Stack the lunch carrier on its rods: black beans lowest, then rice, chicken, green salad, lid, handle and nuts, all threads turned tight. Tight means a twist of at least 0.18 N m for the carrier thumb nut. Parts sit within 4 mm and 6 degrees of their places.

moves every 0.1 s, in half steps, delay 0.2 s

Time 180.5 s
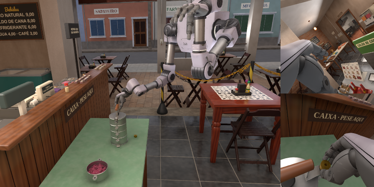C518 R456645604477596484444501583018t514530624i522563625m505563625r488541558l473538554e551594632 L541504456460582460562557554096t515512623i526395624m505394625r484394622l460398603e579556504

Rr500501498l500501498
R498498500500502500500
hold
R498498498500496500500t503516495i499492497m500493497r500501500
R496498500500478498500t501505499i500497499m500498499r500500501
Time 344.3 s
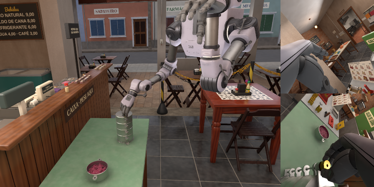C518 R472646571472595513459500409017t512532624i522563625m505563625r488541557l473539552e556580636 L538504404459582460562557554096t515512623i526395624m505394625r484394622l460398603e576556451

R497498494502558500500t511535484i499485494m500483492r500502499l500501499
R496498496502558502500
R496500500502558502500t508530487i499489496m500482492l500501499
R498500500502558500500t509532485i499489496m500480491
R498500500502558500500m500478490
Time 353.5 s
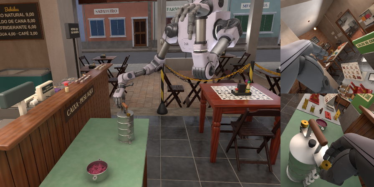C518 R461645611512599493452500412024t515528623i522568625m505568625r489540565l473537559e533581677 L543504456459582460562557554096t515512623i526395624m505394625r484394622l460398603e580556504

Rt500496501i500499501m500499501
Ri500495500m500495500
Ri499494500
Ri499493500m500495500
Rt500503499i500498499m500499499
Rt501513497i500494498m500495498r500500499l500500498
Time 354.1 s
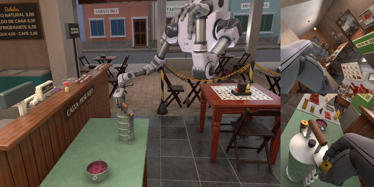C518 R461645611512599493452500412025t515525625i522564626m505565626r489540566l473538560e533581677 L543504456459582460562557554096t515512623i526395624m505394625r484394622l460398603e580556504

Rt502525492i499489495m500490495r500500497l500500497
Rt504533486i499482493m500484492
Rm500484492r500500497l500500498
Rt504531487i499482493m500483492r500500497l500500498
Rt503526490i499484494m500486494l500500498
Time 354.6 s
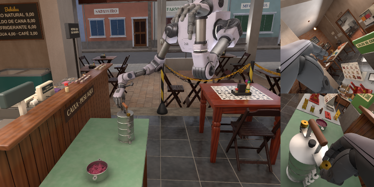C518 R461646611512599493452500412016t515531623i522563625m505563624r489540563l473538557e533581677 L543504456459582460562557554096t515512623i526395624m505394625r484394622l460398603e580556504

Rt502521493i499487496m500488496r500500497l500500498
Rr500501497l500500498
R500498500500504500500m500488495l500501498
R500498502500514500500r500501498l500501498
R500500502500528500500
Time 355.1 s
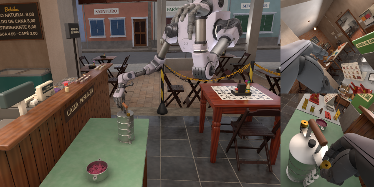C518 R461645611512599493452500412017t515531623i522563625m505563625r489540559l473538554e533581677 L543504456459582460562557554096t515512623i526395624m505394625r484394622l460398603e580556504

R500500502500542500500t503523491i499486495r500501498l500501498
R500500502500552500500t505526489i499485494m500486493
R500500502500556500500t506530487i499483493m500484492r500501499l500501499
R500500502500556500500t506531486i499482493m500483492
R500500502502558502500l500501500
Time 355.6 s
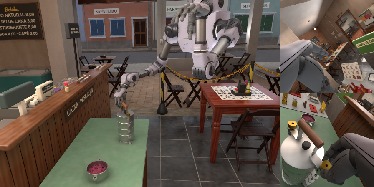C518 R461645611510599489424500434016t514531623i522562625m505563625r488542556l472539551e543585675 L543504456459582460562557554096t515512623i526395624m505394625r484394622l460398603e580556504

R500500500502558502500
R500500500500556500500
R500500502500558500500
R500500502502558500500
R500500500502558500500
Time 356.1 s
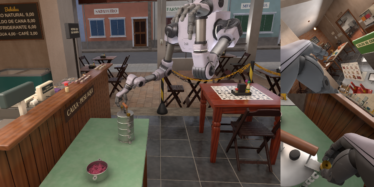C518 R461645611503599486403500477016t513531623i522562625m505563625r488542556l472540551e552590667 L543504456459582460562557554096t515512623i526395624m505394625r484394622l460398603e580556504

R500500500500558500500
R500498500500556500500t508531486
R500498500502556500500
R500500500502554500500
R500498500500546500500
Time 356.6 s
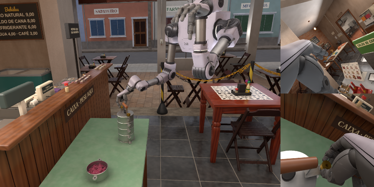C518 R461645611496599486405501531016t513531623i522562625m505563625r488542556l472540551e557594652 L543504456459582460562557554096t515512623i526395624m505394625r484394622l460398603e580556504

R500498500500534502500
R500498500500518500500
hold
hold
R500498502502476502500t506521492i499488496m500489495
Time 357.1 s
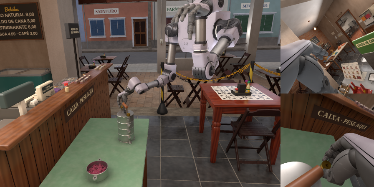C518 R461645611491599489422500562016t513531623i522562625m505563625r488542556l472540551e556595642 L543504456459582460562557554096t515512623i526395624m505394625r484394622l460398603e580556504

R500498502502448502500t501505499i500497499m500497499
R500498502500422500500t499500500i500501500m500501500
R498498500498404498500t497500500
R498500502500396498500t498500500i500501500m500501500
R498500504500398500500t498500499i500501500m500501500
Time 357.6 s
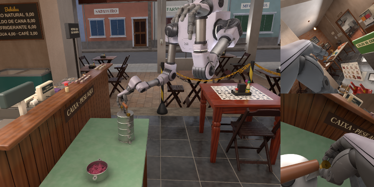C518 R461645611495599488405500531019t516530624i522563625m505564625r488542556l472540551e557594651 L543504456459582460562557554096t515512623i526395624m505394625r484394622l460398603e580556504

R498500502498398500500t499498499i500502500m500503500
R500498500498398498500
R498498500500402498500
R498498500498412498500t500499500r500499502l500499502
R500498498498446498500t501500501r500499505l500499504
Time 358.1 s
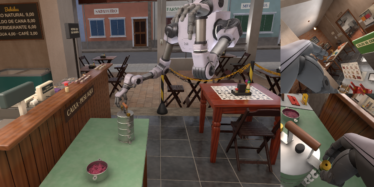C518 R461645611509599491426501433025t513527623i522566625m505567625r488542556l472540551e540584676 L543504456459582460562557554096t515512623i526395624m505394625r484394622l460398603e580556504

R500498500r500499505l500499504
R502502500500496498500t501500501r500499505l500499504
Rr500499505l500499504
Rt501500500i500501500l500499503
Rl500499502
